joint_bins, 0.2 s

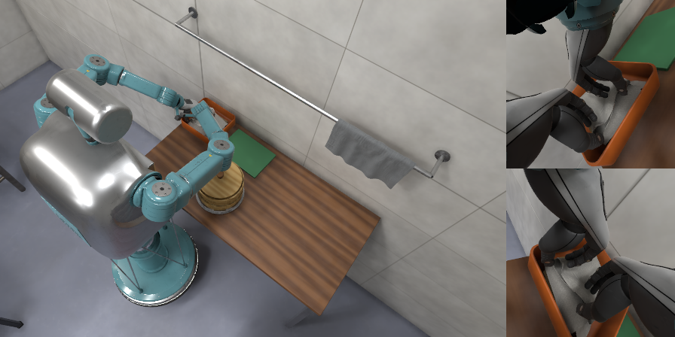R joints 73 2 -95 61 50 -53 51, 545 49 48, -12 -3 -99, 92 37 -12, 29, tips 15 25 125, 21 69 126, 4 69 125. L joints 78 33 -103 92 40 -51 65, 529 128 54, -5 3 -100, -96 27 6, 24, tips 15 -27 124, 21 -67 126, 4 -66 125. Torso joints 367. Base. Camera -149 -666 1372, 42 27 -87, 61 -79 6

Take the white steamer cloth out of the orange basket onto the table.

130 134 129 142 126 121 133 80 128 128 128 128 128 128 128 128 128 131 131 129 133 130 124 128 65 128 128 128 128 128 128 128 128 128 128 128 128 128
